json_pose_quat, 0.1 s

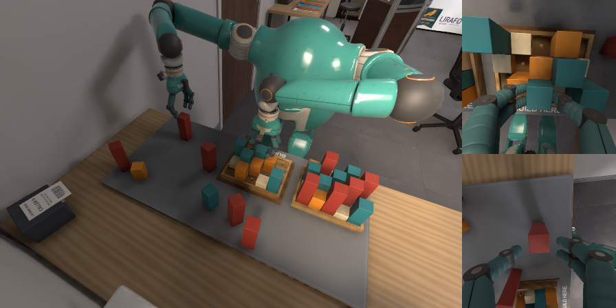R 387 -334 918, 0 0 -100, -100 -2 0, 54, tips 0 -36 145, 12 35 146, -12 35 146. L 385 6 872, -1 1 -100, 6 -100 -1, 33, tips 0 26 145, 12 -24 146, -12 -24 146. Base. Camera 900 151 1406, -61 -31 -73, -48 88 2
{"right": {"position": [0.387, -0.334, 0.918], "rotation": [0.000, 0.714, -0.701, -0.001], "gripper": 0.054, "thumb": [0.000, -0.036, 0.145], "index": [0.012, 0.035, 0.146], "middle": [-0.012, 0.035, 0.146]}, "left": {"position": [0.385, 0.006, 0.872], "rotation": [0.004, -1.000, -0.031, 0.006], "gripper": 0.033, "thumb": [0.000, 0.026, 0.145], "index": [0.012, -0.024, 0.146], "middle": [-0.012, -0.024, 0.146]}, "base": [0.000, 0.000, 0.000]}

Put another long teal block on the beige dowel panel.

{"right": {"position": [0.387, -0.334, 0.899], "rotation": [0.000, 0.717, -0.697, -0.001], "gripper": 0.044, "thumb": [0.000, -0.031, 0.145], "index": [0.012, 0.030, 0.146], "middle": [-0.012, 0.030, 0.146]}, "left": {"position": [0.385, 0.006, 0.871], "rotation": [0.004, -0.999, -0.035, 0.006], "gripper": 0.019, "thumb": [0.000, 0.027, 0.145], "index": [0.012, -0.023, 0.146], "middle": [-0.012, -0.023, 0.146]}}
